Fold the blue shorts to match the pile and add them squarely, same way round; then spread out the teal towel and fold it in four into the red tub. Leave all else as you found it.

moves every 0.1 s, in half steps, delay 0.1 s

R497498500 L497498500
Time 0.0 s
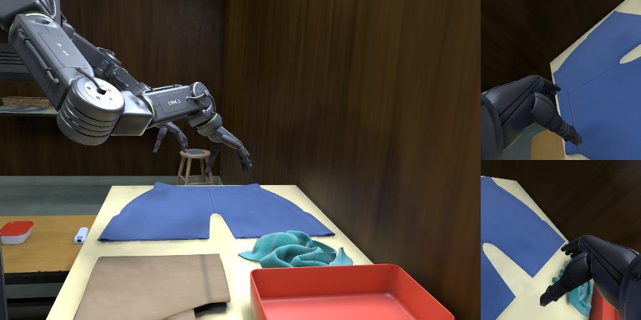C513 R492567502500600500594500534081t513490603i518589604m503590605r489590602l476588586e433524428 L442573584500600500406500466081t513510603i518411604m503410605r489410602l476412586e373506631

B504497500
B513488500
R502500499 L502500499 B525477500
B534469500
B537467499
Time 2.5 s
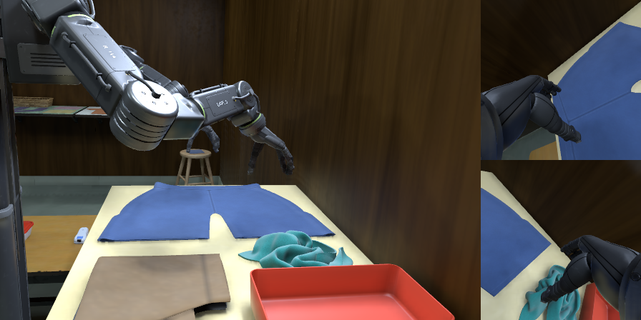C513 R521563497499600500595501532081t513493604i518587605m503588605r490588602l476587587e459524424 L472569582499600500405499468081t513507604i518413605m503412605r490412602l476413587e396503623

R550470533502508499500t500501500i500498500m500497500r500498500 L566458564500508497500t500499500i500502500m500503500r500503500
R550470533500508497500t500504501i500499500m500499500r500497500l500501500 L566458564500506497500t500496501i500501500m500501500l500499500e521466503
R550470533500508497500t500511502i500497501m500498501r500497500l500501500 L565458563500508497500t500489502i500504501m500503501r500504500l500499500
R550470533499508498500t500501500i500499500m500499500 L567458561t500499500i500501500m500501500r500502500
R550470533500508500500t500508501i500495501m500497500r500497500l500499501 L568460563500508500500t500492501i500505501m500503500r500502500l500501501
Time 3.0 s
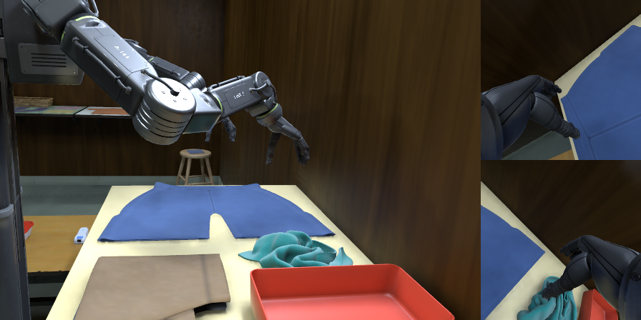C513 R531558504500600500596500526072t513501606i518584606m503586606r490584602l477584588e466523435 L485562594500600500404500473071t513499606i518417606m503415606r490416602l477416588e399496624

R550468533t500496499i500500499m500499500r500498500 L568460563500508500500t500504498i500500499m500501499
R550468533502506499500t500498499i500501499m500496500r500497500l500499501 L568458563502508499500t500499500i500501500m500501500r500502500l500502501
R550468533500508497500i500504498 L567458561502508499500t500487500i500507501m500505500r500502500
R550468533500508497500t500500499i500503498m500496499r500497500l500498501 L565458563502506499500t500501499i500502499r500503500l500502501
R550470533500508497500m500497500 L567458561500506497500t500494500i500503500m500502500
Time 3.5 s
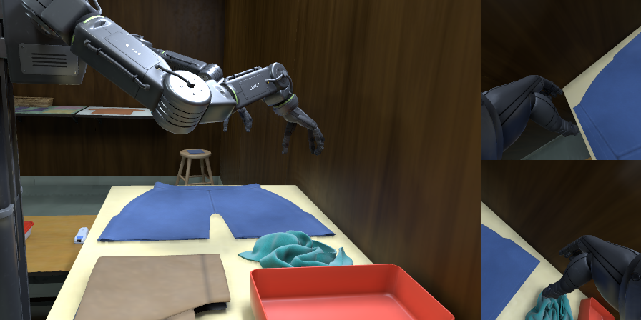C513 R542552511499600500598501522069t513498605i517579607m503581605r490581602l477581589e471519447 L499554607499600500402499479059t513493606i518423606m503420605r490419602l477419589e405492622

R552470532499508498500t500502500i500504498m500497500r500498500l500499501 L565460563500506497500t500507499i500496499m500502500r500502500l500501501
R552470532500508500500t500505501i500505499 L567458561500508497500i500499500r500502500e554482471
R547470530500508500500t501519500i500498500m500495500r500499500 L561460558502508499500
R532478522t500500499i500503498m500499500 L544470541
R516486512t500496499 L524482522i500501500
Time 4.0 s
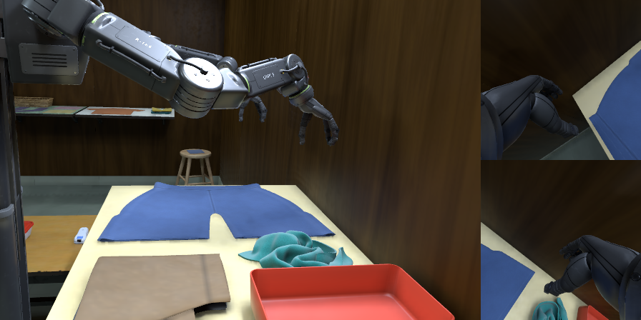C513 R552547517499600500599501517055t513510605i517579607m503576605r490579602l477580590e476512459 L512547619500600499401500484065t513499605i518421606m503421605r490421602l477420590e414489618

R504492502500500497500i500501498m500502500
R499496498t500498500i501500500m500501500 L500494500
Rt500498500i500497500
Rt500499500
R497502500i500498500 L499502498
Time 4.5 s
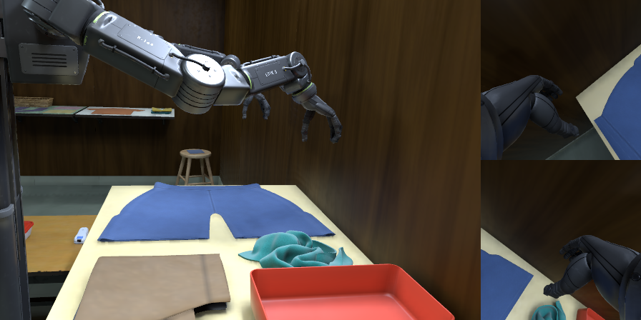C513 R553546518500600500599500517065t513501604i517579605m503578605r490579602l477580590e476511460 L513546620500600500401500484065t513499605i518422606m503421605r490421602l477420590e416489617

R497510500e503504503 L497510497e505512496
R496522498e503518503 L497522497e505526496
R497536497e503534503 L496536498e505540496
R497550497e501546504 L496550498e505552496
R499562498e500554506 L499562498e506560495
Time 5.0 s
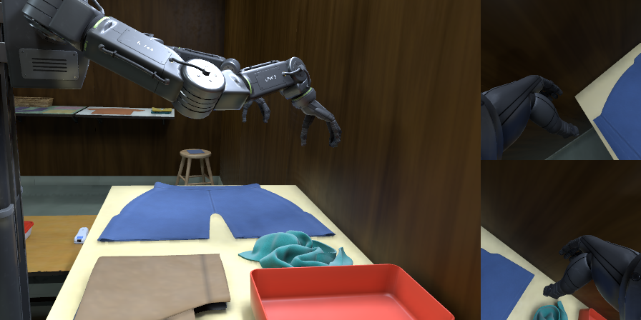C513 R552551518500600500599500517065t513501604i518578605m503578605r490579602l477580590e476516459 L513551620500600500401500484065t513499605i518422606m503421605r490421602l477420590e416494617

R499566498e500558506 L499566498e506564495
R499564498e500560506 L497564497e506566495
R497560497e500560506 L496560498e505564496
R496558498e500558506 L496558498e505562496
R496554498e500556506 L496554498e505560496
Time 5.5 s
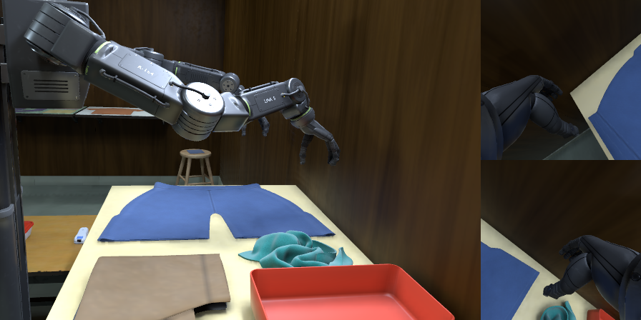C513 R553564518500600500599500517065t513501604i518578605m503578605r490579602l477580590e476528459 L513564620500600500401500484065t513499605i518422606m503421605r490421602l477420590e416506617

R497554500e501554507 L497554497e506558495
R499552498e502552506 L497552497e506558495
R499554498e502554506 L499554498e506558495
R497558497e501556504 L499558498e506560495
R497556497e501556504 L499554498e505560496
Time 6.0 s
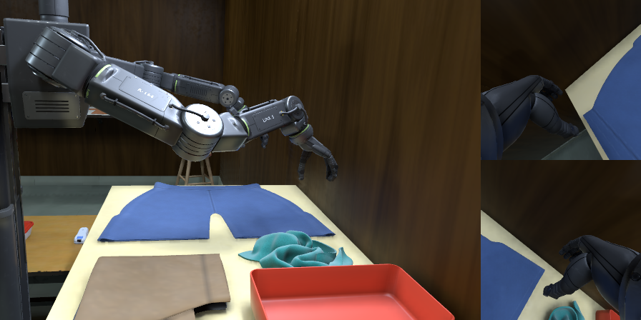C513 R553575518500600500599500517065t513501604i518578605m503578605r490579602l477580590e476539460 L513575620500600500401500484065t513499605i518422606m503421605r490421602l477420590e416517617

R497556497e500556506 L497556497e505560496
R499552498e500554506 L497552497e505558496
R497552500e501554507 L496552498e505556496
R497554500e501554504 L497552500e505556496
R497554500e501554504 L499552498e505558496
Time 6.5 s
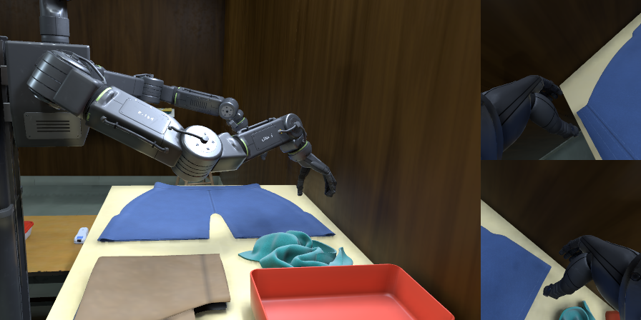C513 R553586518500600500599500517065t513501604i518578605m503578605r490579602l477580590e476550460 L513586620500600500401500484065t513499605i518422606m503421605r490421602l477420590e416528617

R497550497e503554503 L499548498e505556496
R497538497e503546503 L497538497e503550497
R497524497e503532503 L497524497
hold
hold
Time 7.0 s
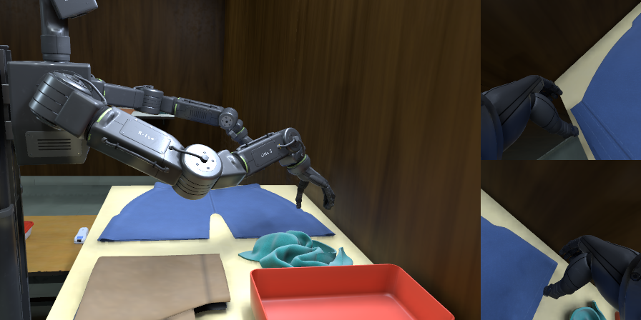C513 R552594518500600500599500517065t513501604i518578605m503578605r490579602l477580590e476558459 L513594620500600500401500484065t513499605i518422606m503421605r490421602l477420590e416536617

R499500498
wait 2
R510514499t500502500i500497500m500498500r500497500l500498501 L499514498t500498500i500502500m500503500r500502500l500503501
R521530500t500508500r500495500l500496502 L500530500t500495500m500502500r500505500l500505502
R530542501t500503500i500499500r500498500l500498501 L500542500t500481500i500509501m500505500
R531544502t500505500i500495500m500495500r500495500l500496501 L500546503t500497500i500503500m500504500r500504500l500505501
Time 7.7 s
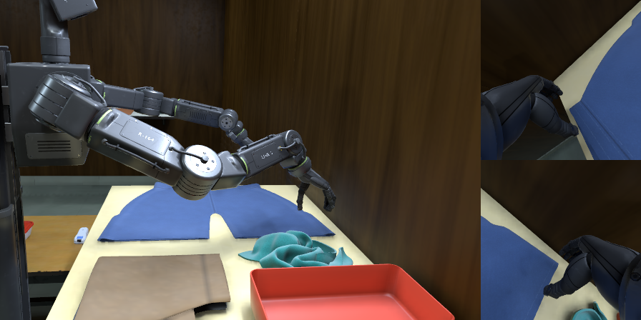C513 R555596518500600500599500517059t513505604i518576605m503576605r490575602l477577591e476558462 L513596620500600500401500484061t513497605i518424606m504423605r490424602l477423591e416538616

R528542502m500495500l500496501 L500542500t500498500i500503500m500505500r500504500
R524538500t500505500m500495500r500495500l500494501 L500538500t500502499i500501499m500505500r500505500l500504500
R517534498i500495500m500495500r500496500l500496500 L499534498i500503499m500505500
R511530498500502500500t500510500i500495500m500497500 L499530498i500503500l500502500
R504526499t500501500i500499500 L497526497t500491500i500504500m500503500
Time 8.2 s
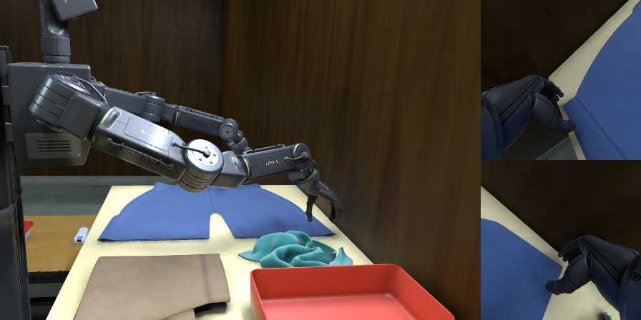C513 R560604519500600500599500517048t513510604i518570605m504570605r490570602l477570592e476556469 L514604621500600500401500484047t513490604i518430605m504431605r490431602l477429592e418542614

R502522499t500507500i500496500m500498500 L497524497t501484498i500508500m500505499
R499520498t500497500i500501500m500499500 L499520498t500501500i500501500m499500500
R497518497i500499500 L499518498m500499500
R496518498i500501500 L497516500
R496514498 L497514497
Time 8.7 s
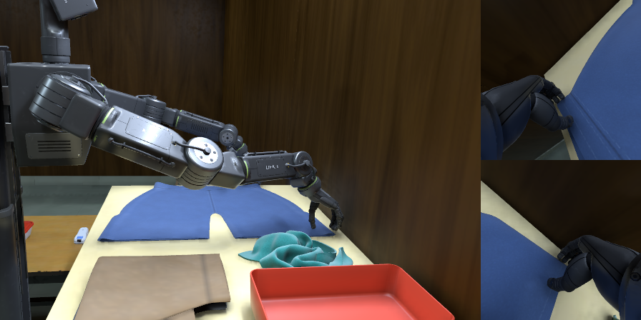C513 R561609518499600500599501516043t513512605i518568605m504568605r490569602l477570592e476556472 L514609621500600500401500484042t513487604i518433605m503433605r490431602l477430592e419545612

R496512498 L497510497
R496508498 L497508497
hold
hold
hold
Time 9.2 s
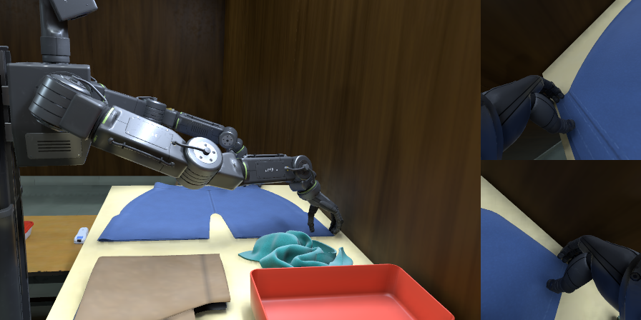C513 R561611519500600500599500516044t513511604i518568605m504568605r490569602l477570592e476556473 L514611621500600500401500484044t513489604i518432605m504432605r490431602l477430592e419546612

R495502497t500501500r500497500l500497500 L496502498t500499500i500502500m500502500r500502500l500502500
Rt500510499i500495499m500497499r500493500l500494500 L495504497t500490500i500505500r500506500l500506500
R492504497t502524495i500488498m500493499 L492504497t502476495i500512498m500506499r500506500
R492502497t504537488i500480496m500489498l500496500 L492504497t504462487i500520495m500510497r500505500l500505500
R492502497t504538483i499479494m500487497r500496500l500496500 L492504499t504461483i499522494m500513497r500505500l500505500
